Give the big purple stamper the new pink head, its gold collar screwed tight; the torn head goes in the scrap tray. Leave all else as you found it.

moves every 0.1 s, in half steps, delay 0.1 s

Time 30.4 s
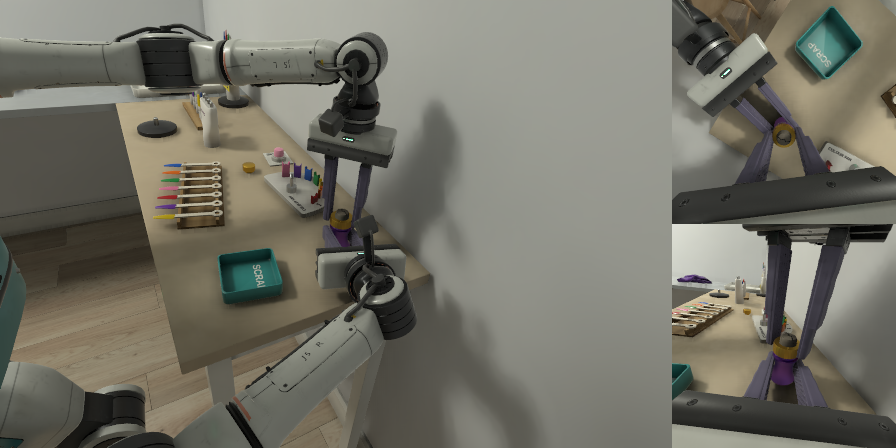C536 R512605390480529594598500521032e470595277 L513596385500600500400500509040e441542402

L500500500500390500500
L500500500500390500500
L502500500500390498500
L502500500500388498500
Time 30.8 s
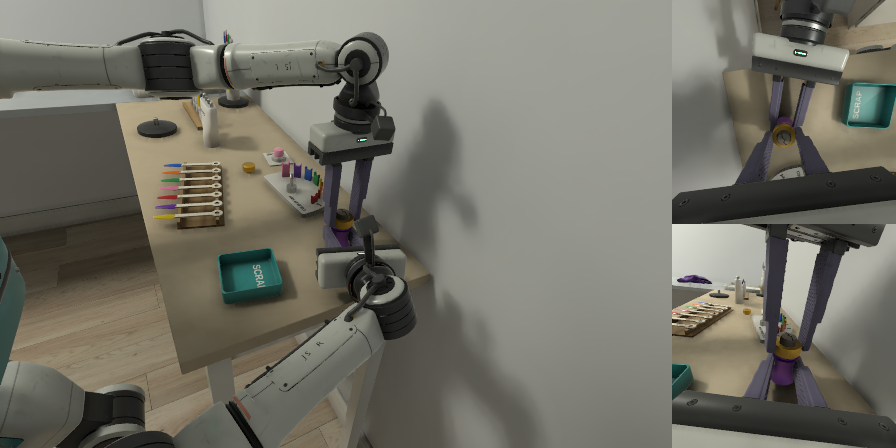C536 R512605390480529594598500521032e470595277 L513596385500600500426500433040e441543402

L502500500500388500500
L502500500500390500500
L500500500500390498500
L500500500500388498500e500516500
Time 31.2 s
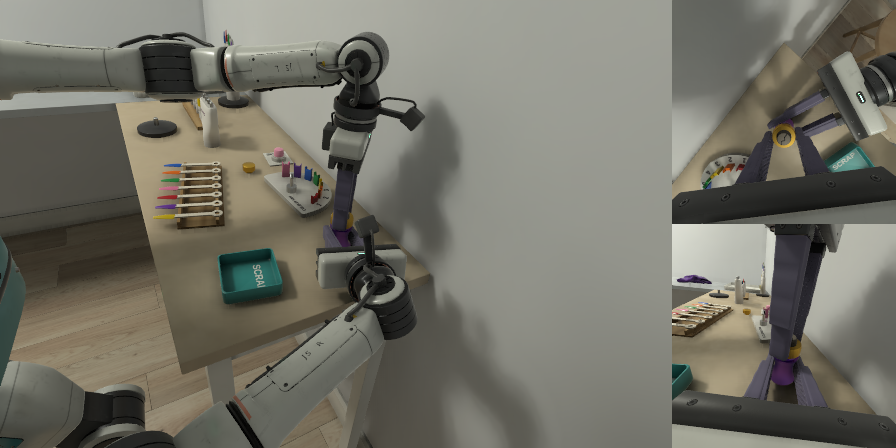C536 R512605390480529594598500521032e470595277 L513596385500600500500500400040e441544402

L502500500500388500500
L502500500500390500500
L502500500500390500500
L502500500500390500500
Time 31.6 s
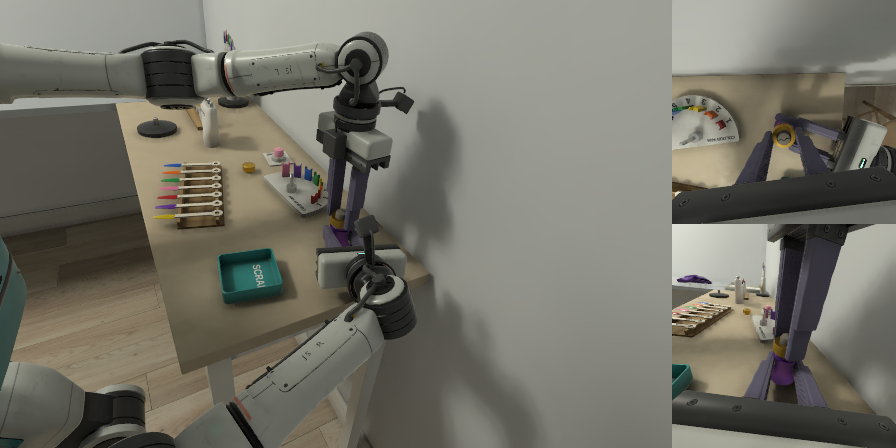C536 R512605390480529594598500521032e470595277 L513596385500600500574500433040e441546400

L502500500502388500500
L502500500502388500500
L500500500500390500500
L500500500500390498500
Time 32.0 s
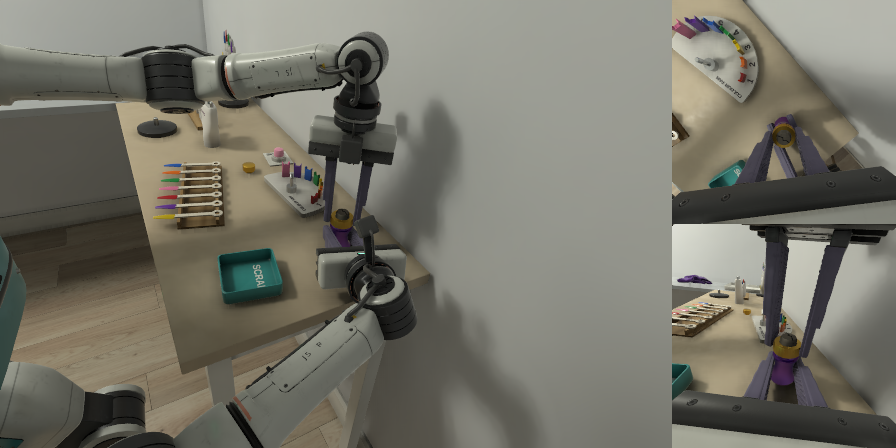C536 R512605390480529594598500521032e470595277 L513596385500600500599500511040e442547400

L500500500500390500500e501516492
L502498500500396500500
L500496500500434500500
L500494500
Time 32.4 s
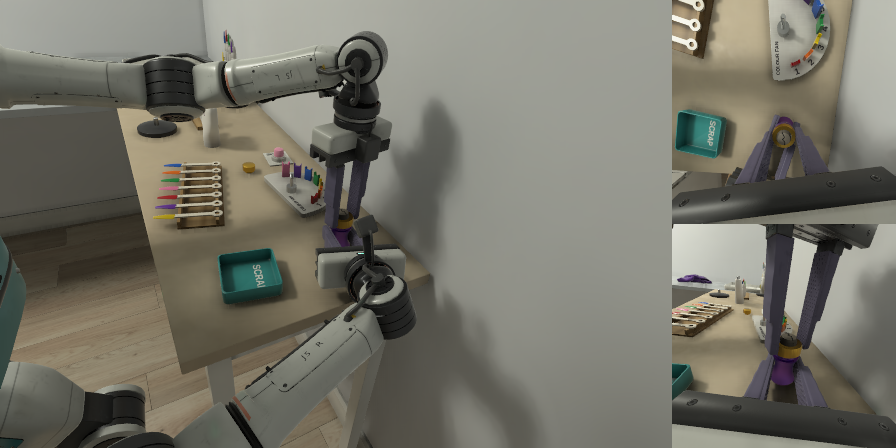C536 R512605390480529594598500521032e470595277 L513595385500600500564500577040e442550398

hold
L500498500
hold
hold
L500480500
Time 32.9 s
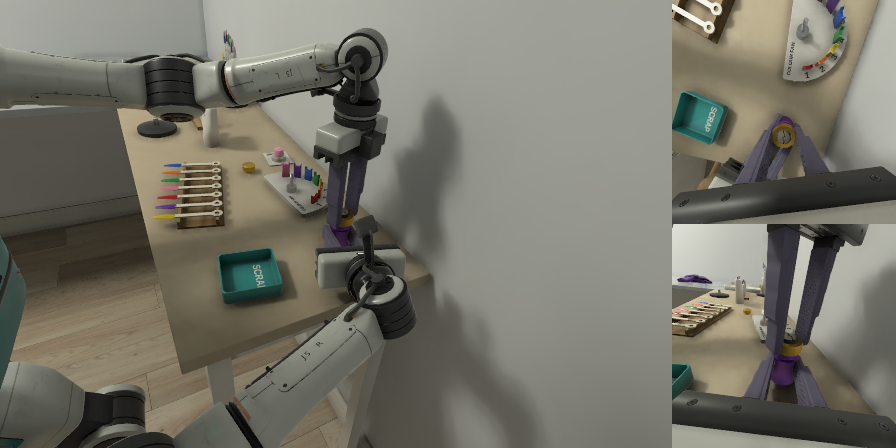C536 R511605390480529594598500521032e470595277 L513595385500600500561500579040e442549398

L498460500
L488454499500510500500
L474462500500524500500e488484525
L458478500500540500500e476486546
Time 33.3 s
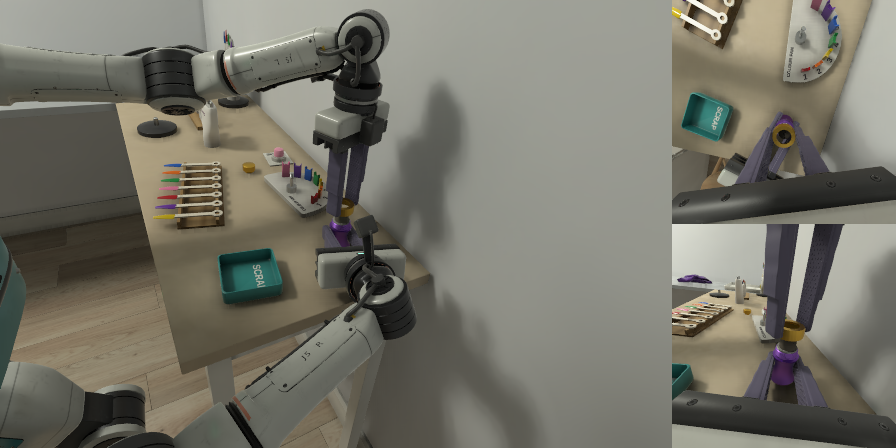C536 R511605390480529594598500521032e470595277 L511587385500600500565500576040e441545401

L446494499500550500500e465488559
L442504497500554502500e457480562
L440506497498556502500e457474558
L444510497498556502500e456470552
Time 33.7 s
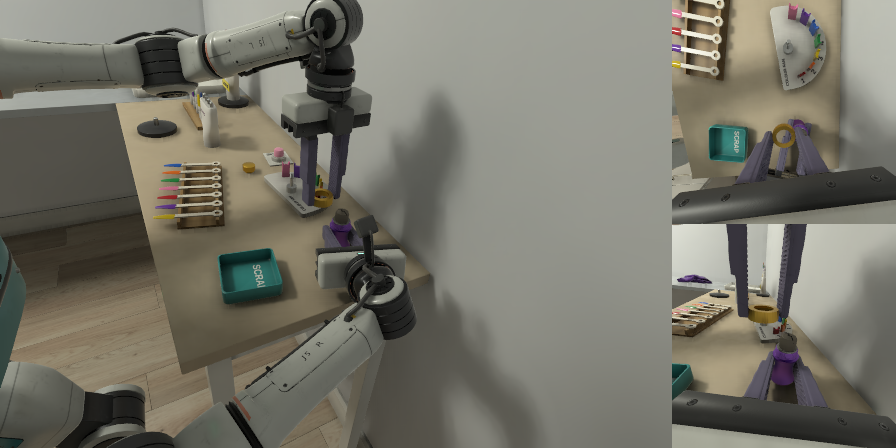C536 R511605390480529594598500521032e470595277 L500586384501600501589499546040e432542414

Re500498498 L450514498498556502500e460464544
L460522500498556502500e469476531
L470532499500554502500e476502522
L482544500500554500500e485518513
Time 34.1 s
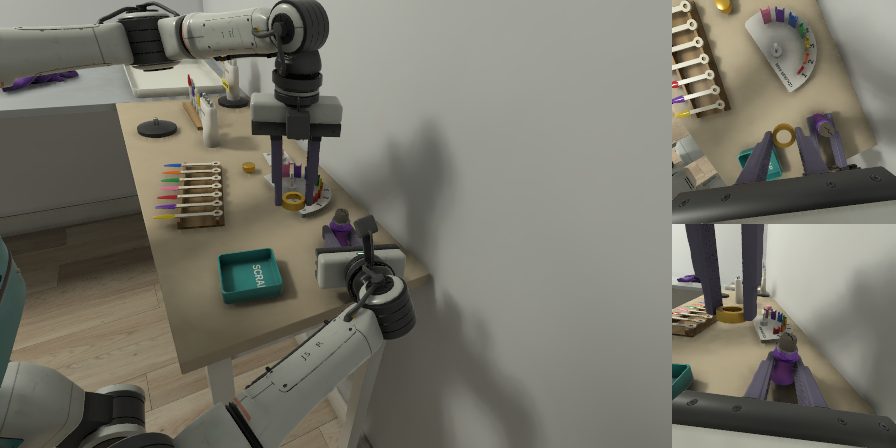C536 R511605390480529594598500521032e470595277 L490590384500600500600500506040e425537421

L492552501500554500500
L498554500500554500500
L500554500500550500500
L500546500500540500500
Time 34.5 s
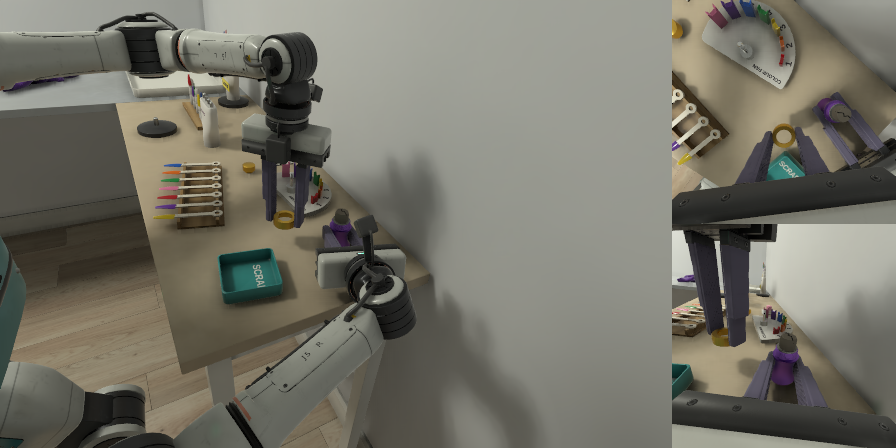C536 R511605390480529594598500521032e470595277 L488601384500600500594500465040e424543422

L500536500500530500500
L500524500500516498500
L500516500
L500508500500500500500
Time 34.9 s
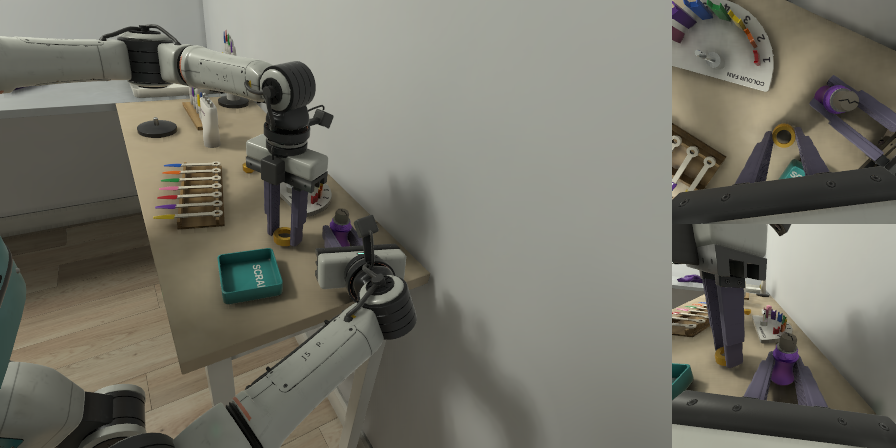C536 R511605390480529594598500521032e470595277 L488608384501600500586500449040e423546423

hold
hold
hold
L500500500500500500511
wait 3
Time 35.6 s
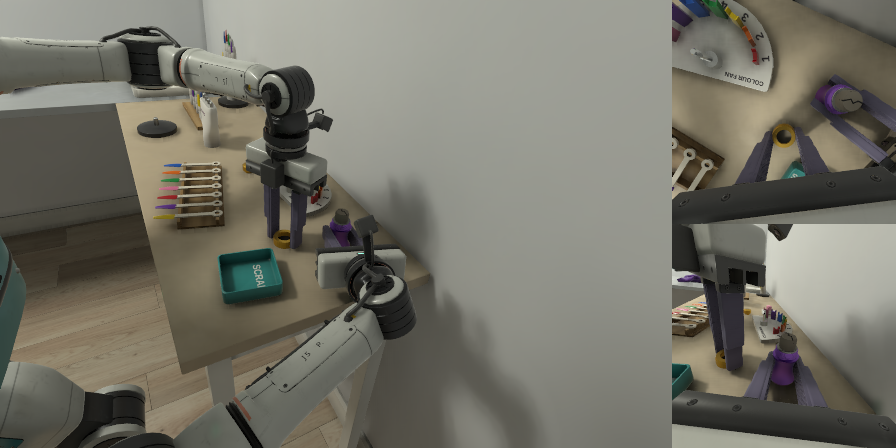C536 R511605390480529594598500521032e470595277 L488609384500600500586500449040e423546422

hold
hold
L500488500500504498500
L502468500501508492500
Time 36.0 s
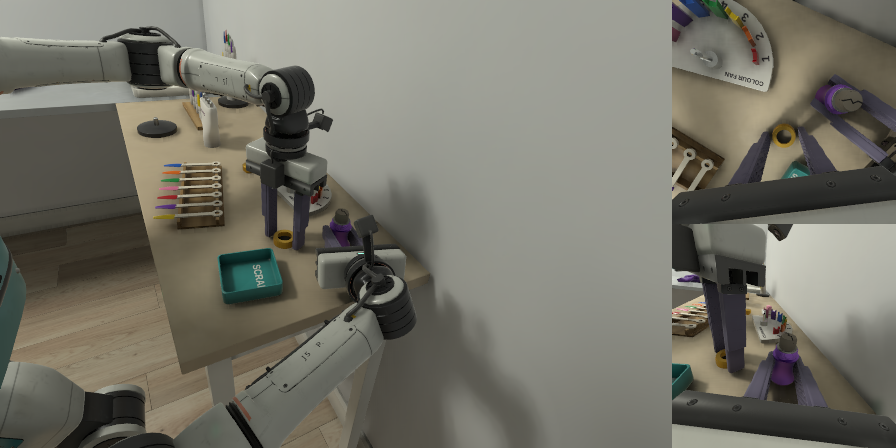C536 R511605390480529594598500521032e470595277 L488608384501600500585499448051e423545423

L508456499506520479500
L512458499511538463500
L518464498516550452500
L526466500519554448500
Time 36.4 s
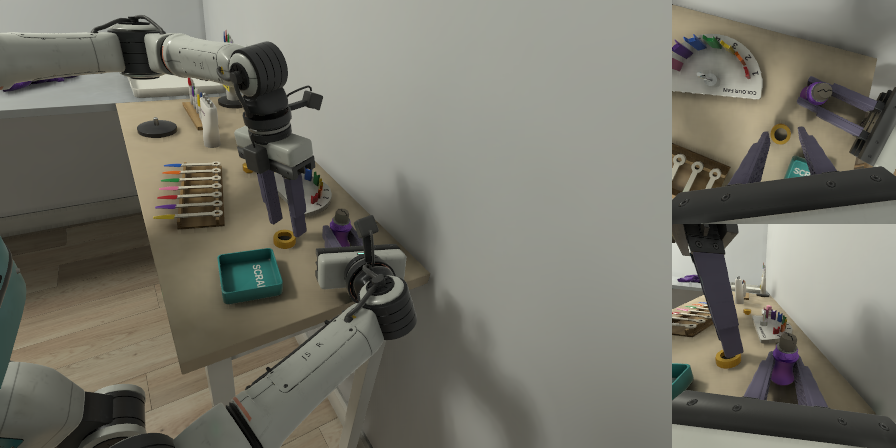C536 R511605390480529594598500521032e470595277 L490599384526596505567485427051e415543429

L536466499524552450500
L546466502528550449500
L558464503532548449500
L567462504534544451500
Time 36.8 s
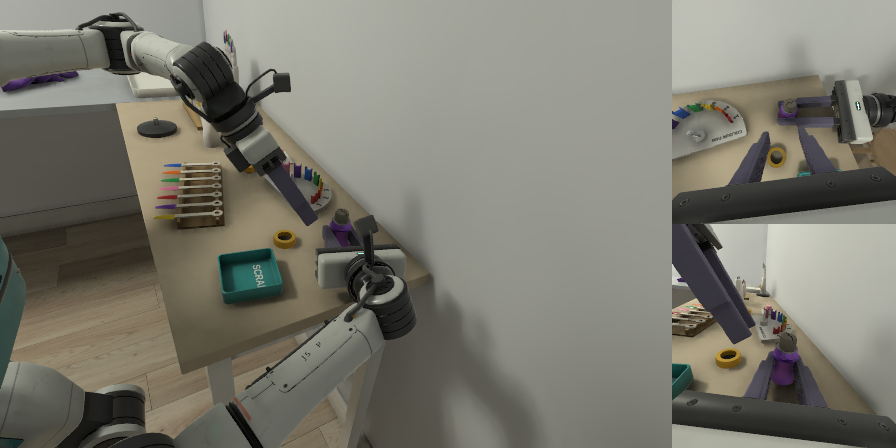C536 R511605390480529594598500521032e470595277 L500591384563578506528485405051e405544434

L569474504532536455500e481512508
L563494504525526466500
L551512504514516479500
L534524501505508491500
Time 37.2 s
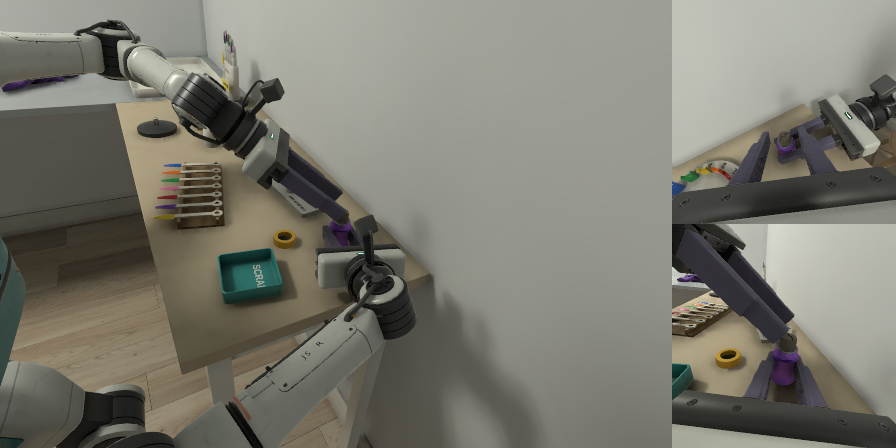C536 R511605390480529594598500521032e470595277 L514589385581558503504500400051e404548434

L518520500
L506510501
hold
hold
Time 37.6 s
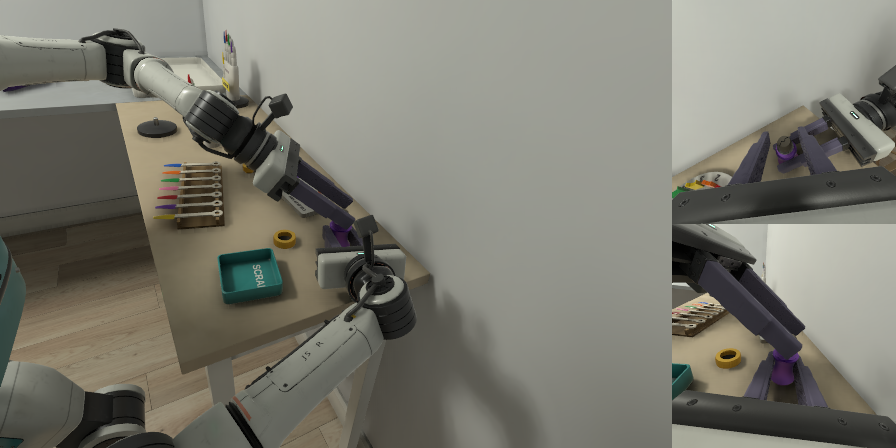C536 R511605390480529594598500521032e470595277 L516592385582557503503500400051e405549433

hold
L500500500500498500470
hold
L500500500500500500500
hold
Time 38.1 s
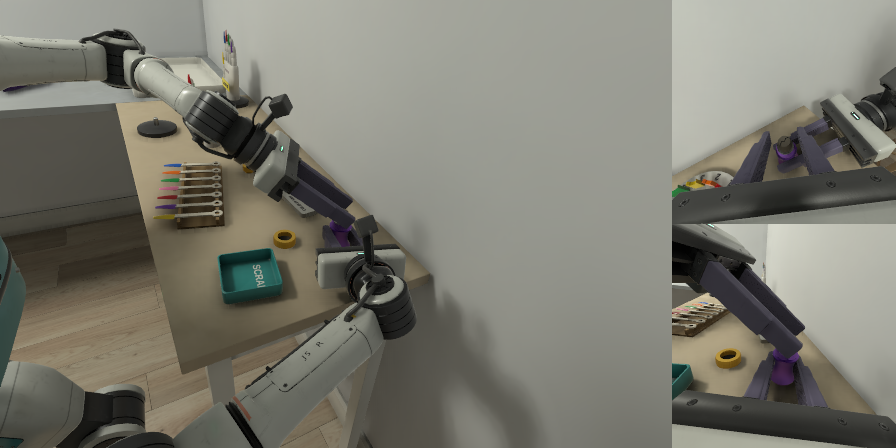C536 R511605390480529594598500521032e470595277 L516592385582557503504500400026e405550433

hold
hold
L500498500
L500488500500500500497
L500478498
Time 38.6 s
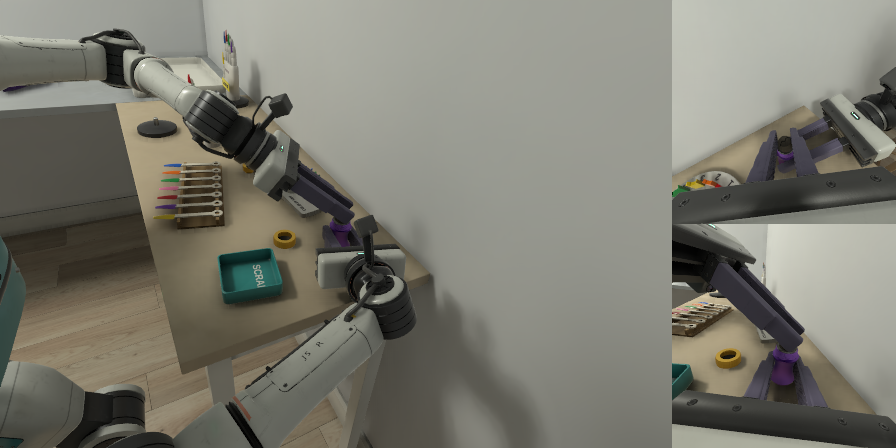C536 R511605390480529594598500521032e470595277 L516591385582557503504500400023e405549433

L491474493500504500500
L480474484500512500500
L459476466500524502500
L437480445500536504500e454472520
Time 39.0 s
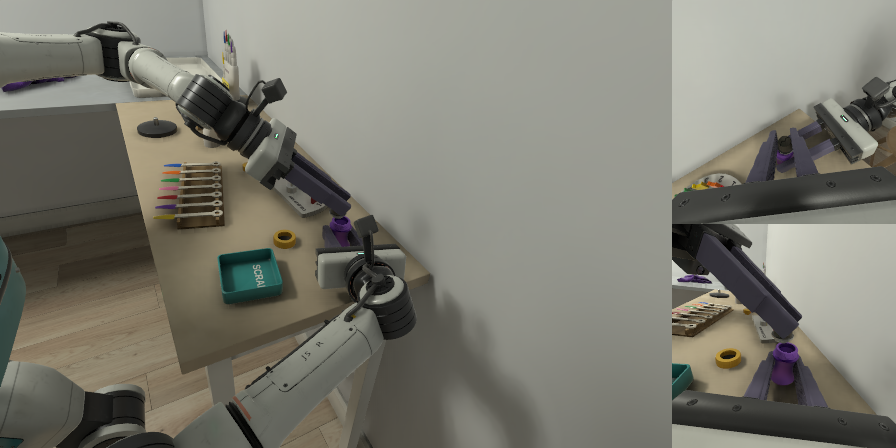C536 R511605390480529594598500521032e470595277 L511585381581558496495500400023e401546435

L422488433500544502500e445474519
L415498429500548502500e441482517
L413514429500548500500e443494513
L416526431498548498500e445500511
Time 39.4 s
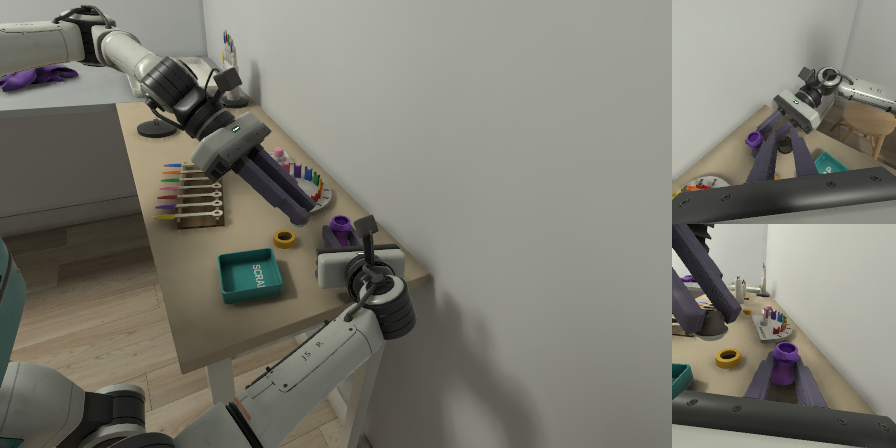C536 R511605390480529594598500521032e470595277 L493585366575559469462501408023e389542439

L424538438498542498500e458506506
L437542451498534498500
L461542469498522500500
L483536485
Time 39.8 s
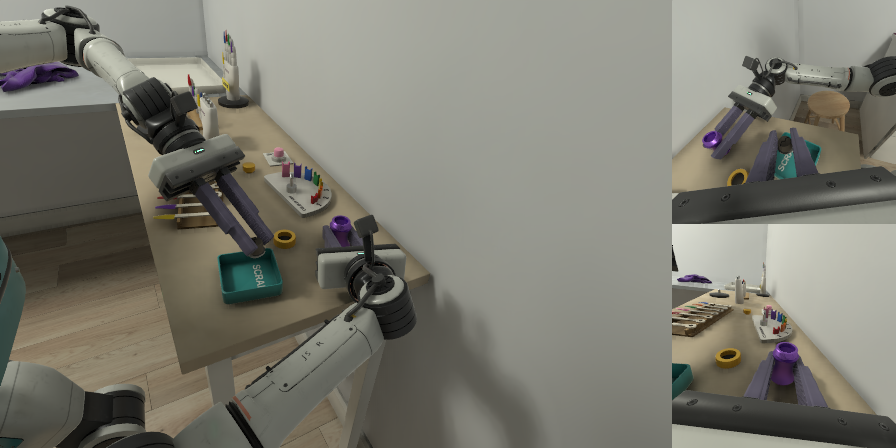C536 R511605390480529594598500521032e470595277 L480593356566557451440500420023e382544440

L496520496500504502500
L500506500
hold
hold
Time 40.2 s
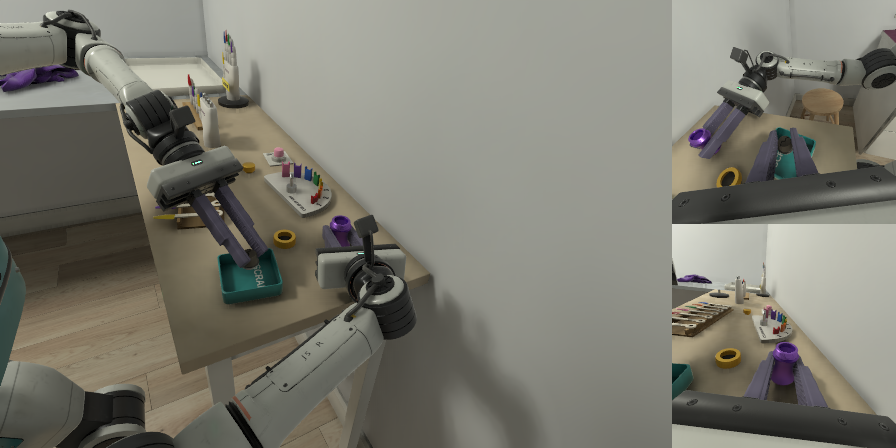C536 R511605390480529594598500521032e470595277 L480596355564557449438500421023e382545440

L498514500
L498528502
L498530502
L496528502
L498520500
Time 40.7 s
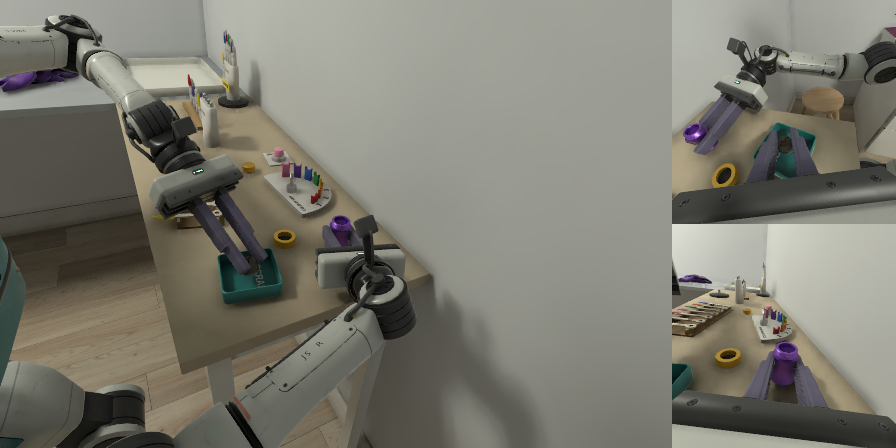C536 R511605390480529594598500521032e470595277 L479601356564557450438500421023e382548440

L500514500
hold
hold
hold
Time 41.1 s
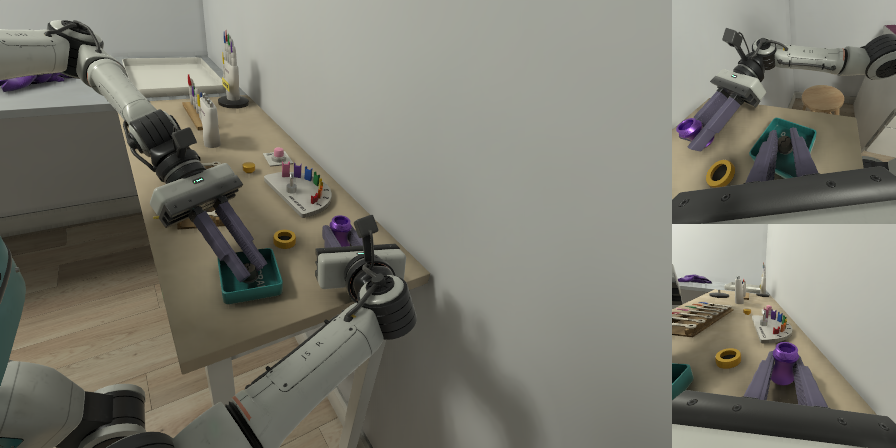C536 R511605390480529594598500521032e470595277 L479603355564557449438500421023e382549439

L500502502500498500517
hold
hold
L500502500
hold
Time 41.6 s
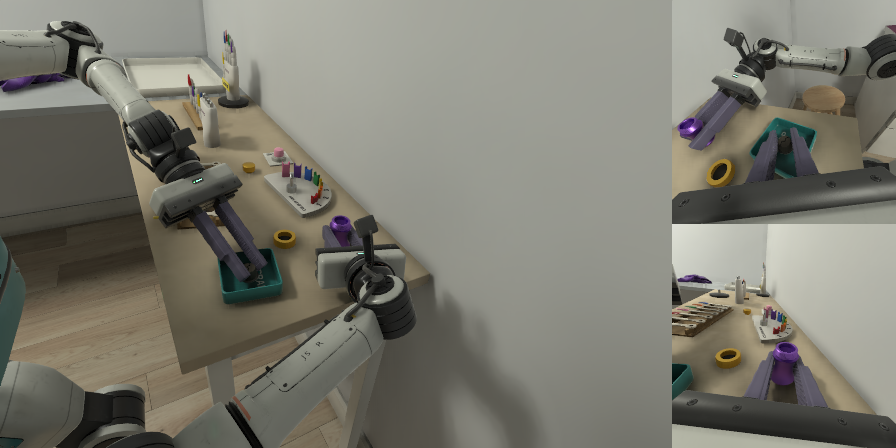C536 R511605390480529594598500521032e470595277 L479604356565557450439500421040e381549439

hold
L496488502
L490468505
L490450519500498500500e474464506
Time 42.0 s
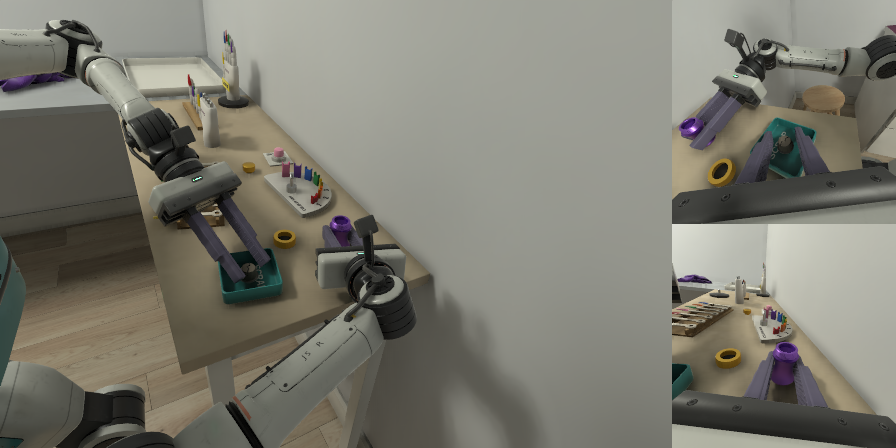C536 R511605390480529594598500521032e470595277 L478600356565557450439500421040e380547440

L490442541500494500500
L494446567502488502500
L501460596502480504500
L506470614500474504500
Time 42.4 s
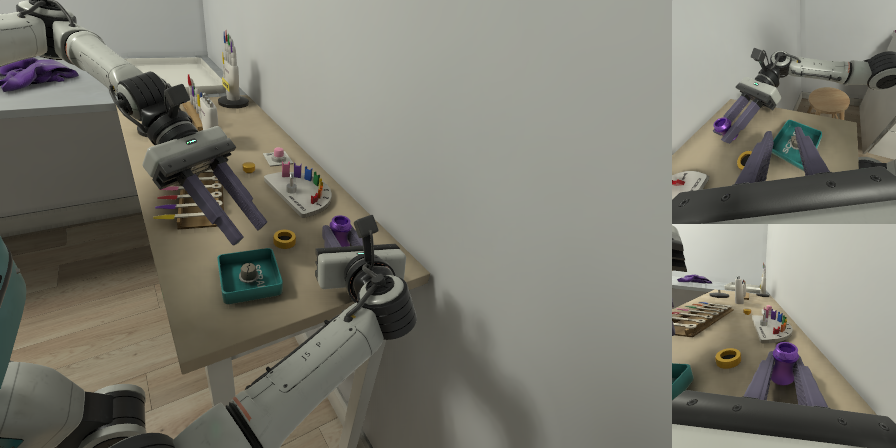C536 R511605390480529594598500521032e470595277 L477589370569559457447500415040e368540440

L506474618500472504500
L506474618502474504500
L507474620502474504500
L505474620502472504500
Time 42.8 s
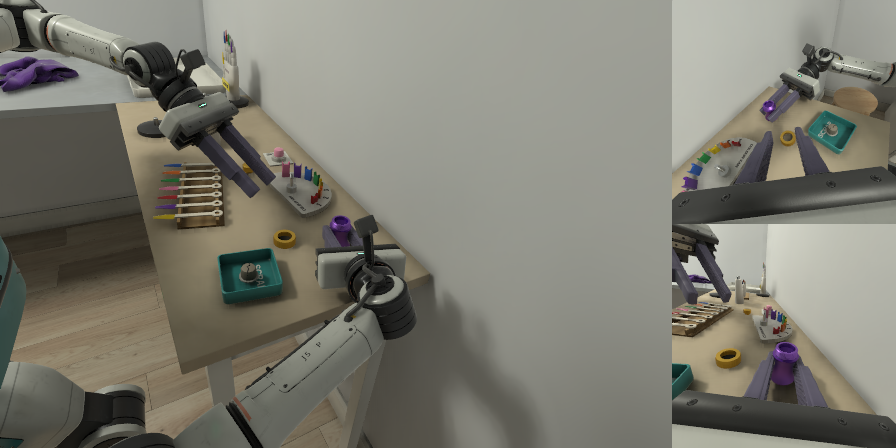C536 R511605390480529594598500521032e470595277 L478583397574561472465499406040e357539439

L505478620502470504500
L503482622502466502500
L501486624502464502500
L497494625502460502500
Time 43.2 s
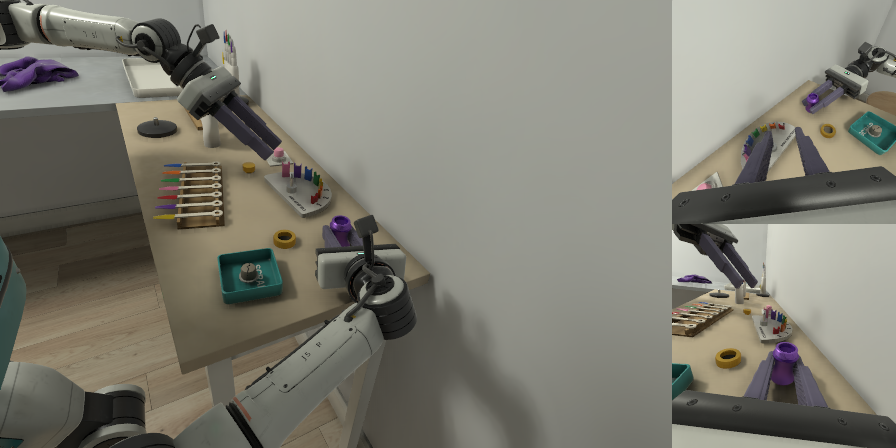C536 R511605390480529594598500521032e470595277 L478579423577563491489500401040e352538437

L495504625502454500500
L489520619502450496500
L484534610503446494500
L480544596503446492500
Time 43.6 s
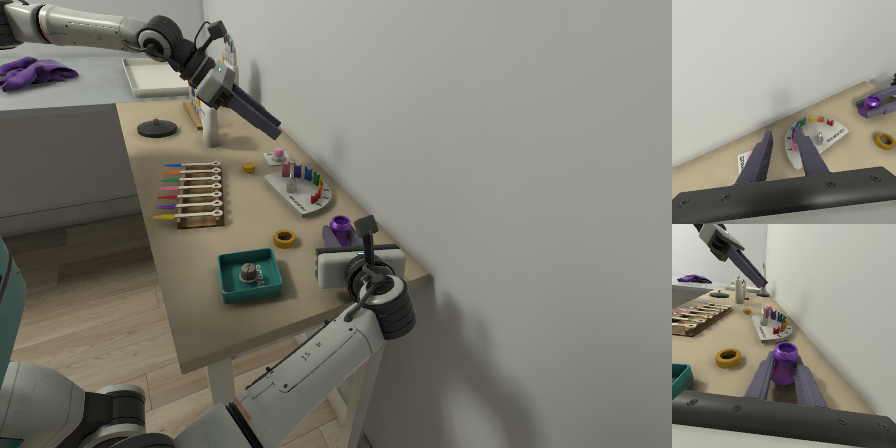C536 R511605390480529594598500521032e470595277 L476583449576561520525500403040e349539436

L481546584503448492500
L483546562501460494500
L491540533502476496500
L495528514
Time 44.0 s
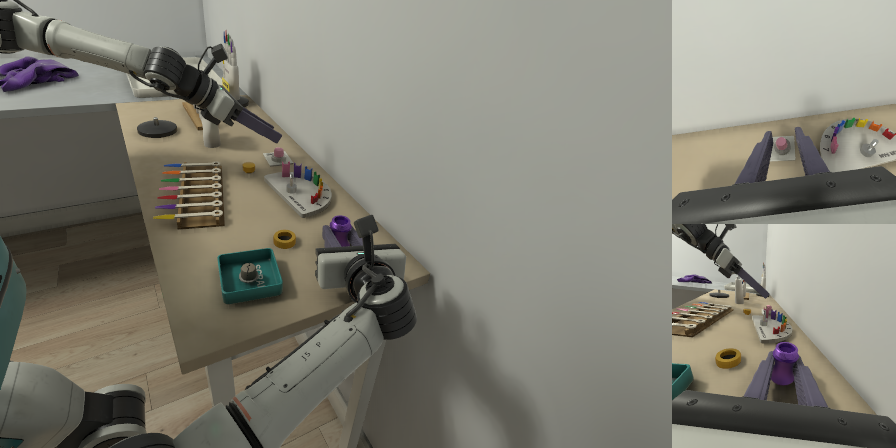C536 R511605390480529594598500521032e470595277 L472593463570557543552500415040e351540437

L500512502500496500500
L500502500
hold
L500500500
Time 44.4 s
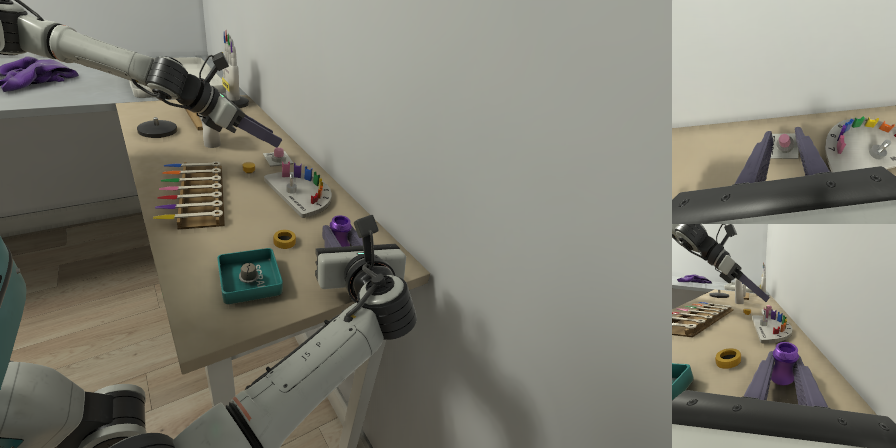C536 R511605390480529594598500521032e470595277 L472594463569557544554500416040e352541437

L504506502
L511518507
L515526511
L517526513
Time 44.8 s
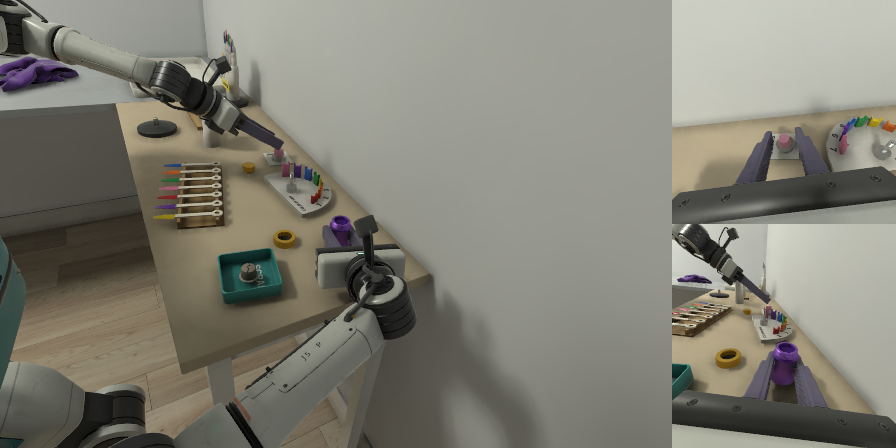C536 R511605390480529594598500521032e470595277 L474598465569558544554500416040e355541438

L515526513
L513524511
L511516507
hold
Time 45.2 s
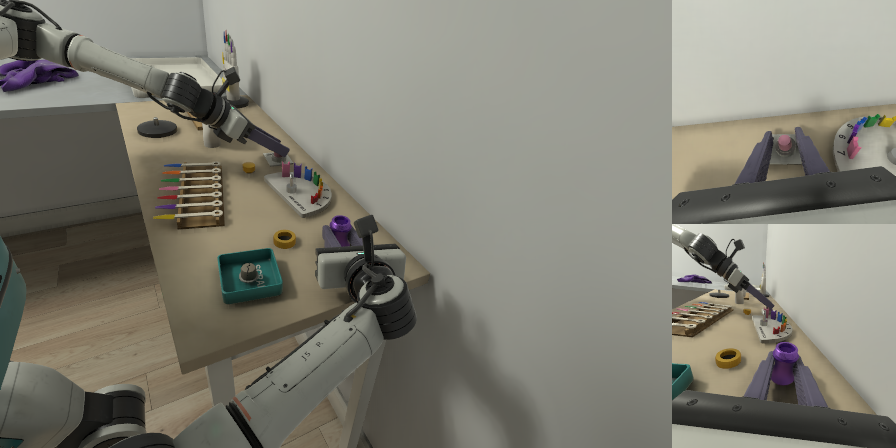C536 R511605390480529594598500521032e470595277 L477602467569558544554500416040e358543439

hold
hold
L500500500500500500481
hold
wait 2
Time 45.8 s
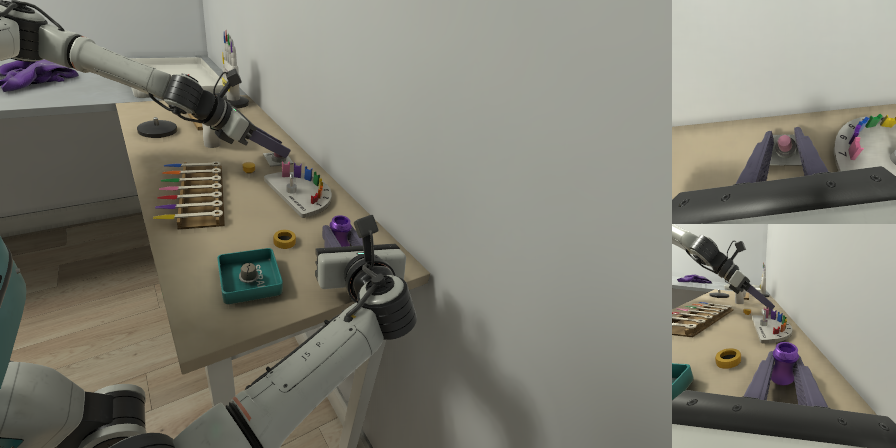C536 R511605390480529594598500521032e470595277 L477603467569557544554500416023e358543439

hold
hold
L500494500500500500497
L500484500
L502470498500502500500
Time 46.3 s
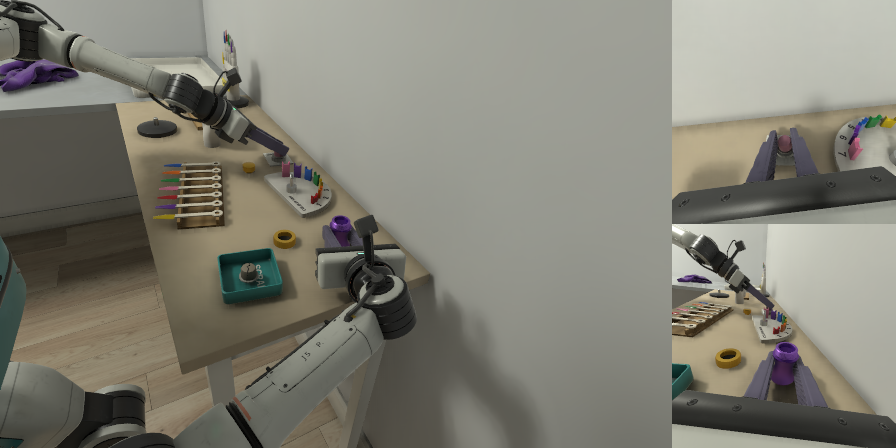C536 R511605390480529594598500521032e470595277 L477601467569557544553500415023e358543439

L503462492500504500500
L510452475500508500500
L520440452500514500500
L530432433500520500500
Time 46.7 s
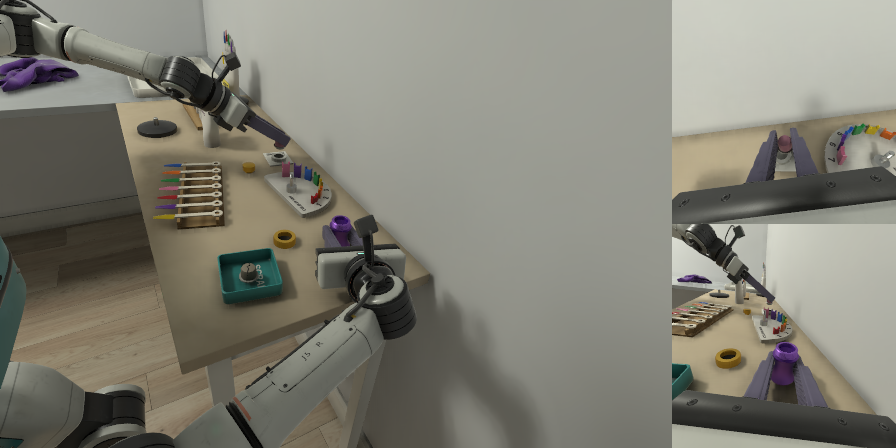C536 R511605390480529594598500521032e470595277 L480590461572557539548500412023e357541439

L533432423500524502500
L537442416500524502500
L542458408498522500500
L547474401498520500500e551492508
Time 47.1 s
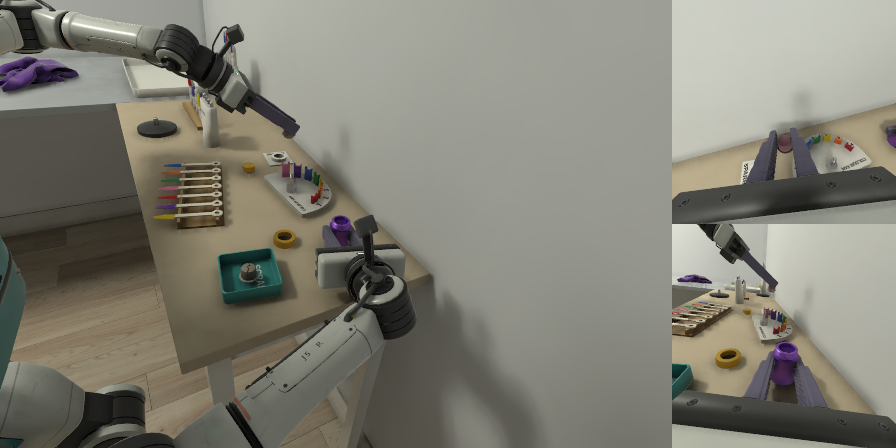C536 R511605390480529594598500521032e470595277 L488578443577558526532500405023e362540440

L547486399500518500500e559494507
L547498399500516500500e563498504
L547508401500514498500e568504500
L549512399500514498500e570506498
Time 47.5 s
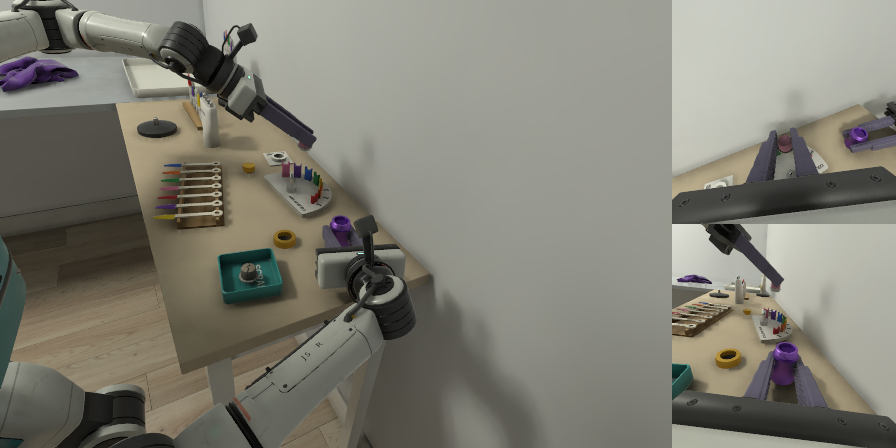C536 R511605390480529594598500521032e470595277 L499577421580558517520500402023e376539440

L547516399500514500500e576508493
L547516401500514498500e579508487
L548518403500514498500
L544520408500512500500
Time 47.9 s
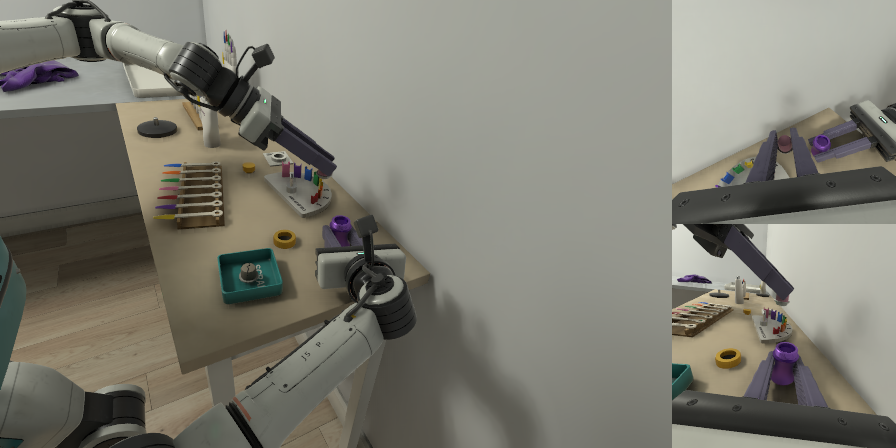C536 R511605390480529594598500521032e470595277 L509581399581557508510500400023e393541438

L540522412500510500500
L530528435500508498500
L515532465
L505526490
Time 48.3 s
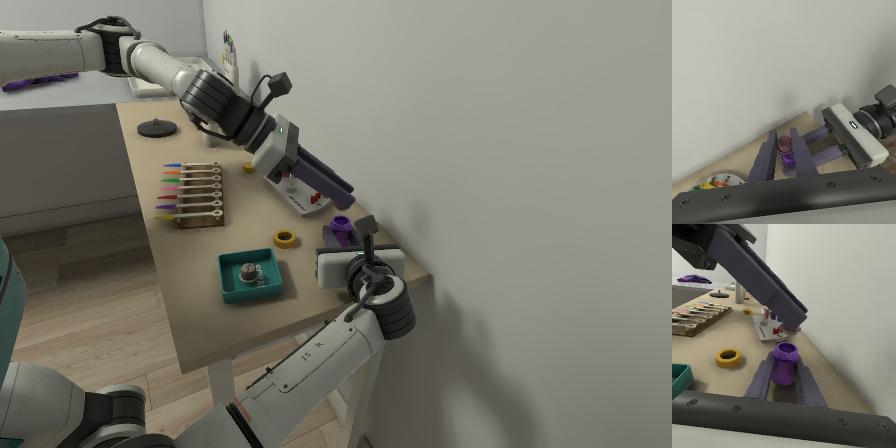C536 R511605390480529594598500521032e470595277 L516587385582557504505500400023e405546434

L502512498498502500500
L500502500
hold
hold
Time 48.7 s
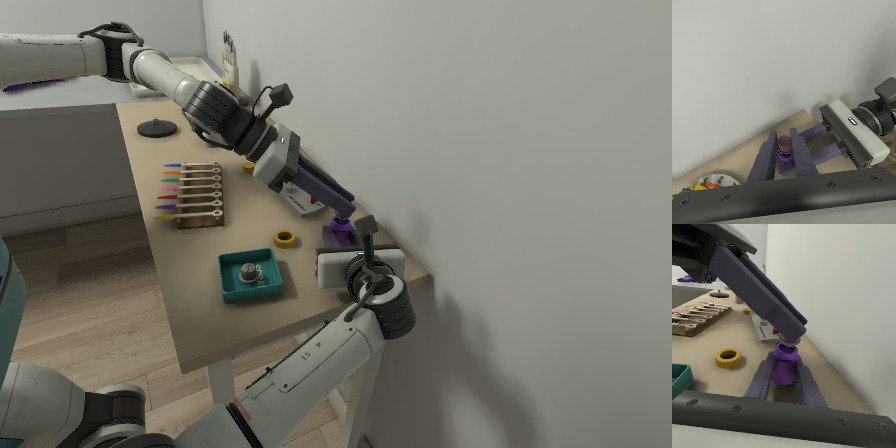C536 R511605390480529594598500521032e470595277 L516588385582557503504499400023e405547434

L498506500
L498512500
L500514500e500500500
L500512500
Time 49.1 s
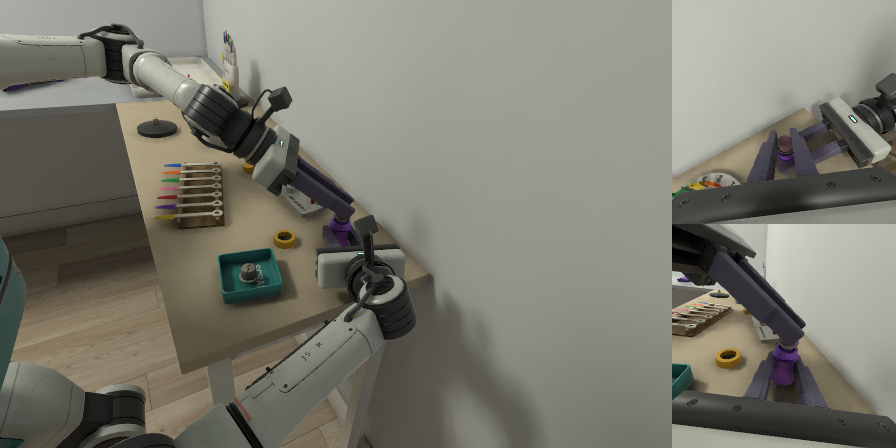C536 R511605390480529594598500521032e470595277 L516590385582557503504499400023e405547434

L500510500
L500512500
hold
hold
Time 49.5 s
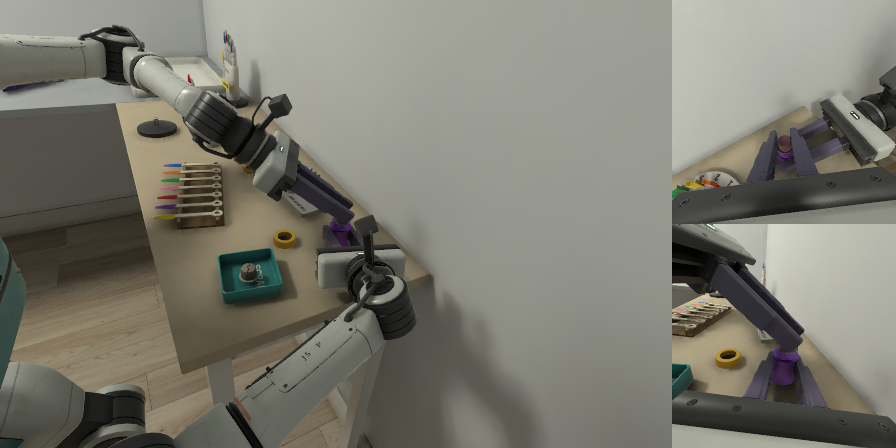C536 R512605390480529594598500521032e470595277 L516592385582557503504500400023e405548433

L500502500500500500535
hold
hold
hold
hold
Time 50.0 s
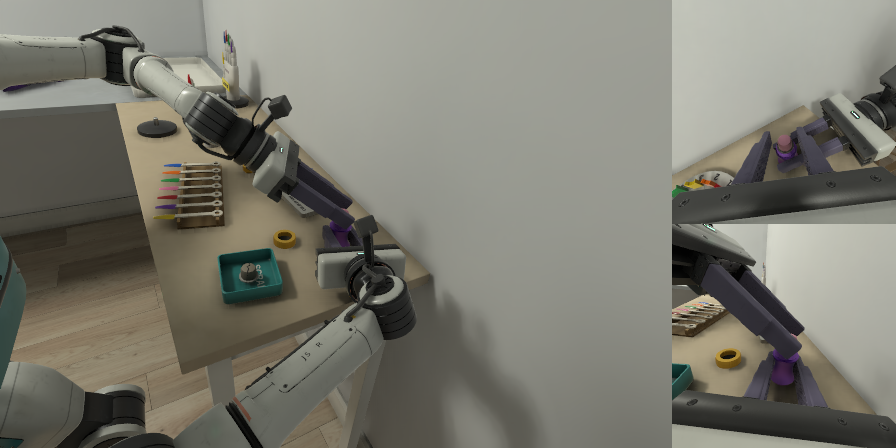C536 R511605390480529594598500521032e470595277 L516592385582557503504500400058e405548433

hold
L498498500
L484486499
L468474501498496504500
L456478500487486517500
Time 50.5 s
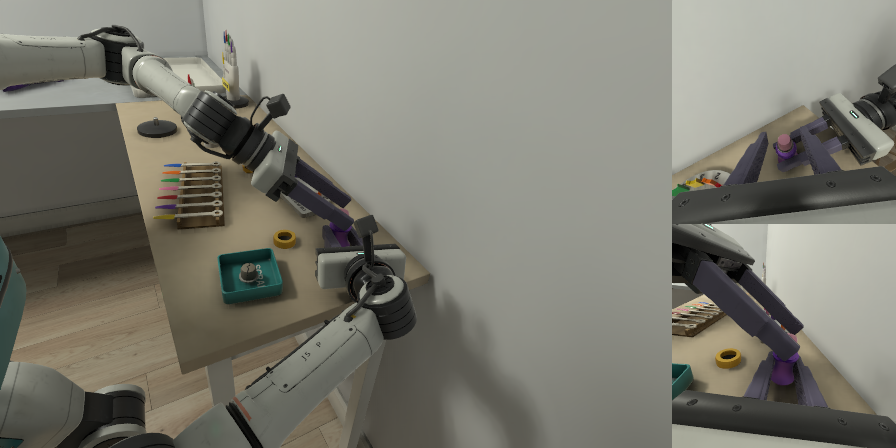C536 R511605390480529594598500521032e470595277 L513590385582557503504499400058e403547434

L450490500477474532500
L452506500470464543500e529464489
L458518500466460549500
L462522497466456551500
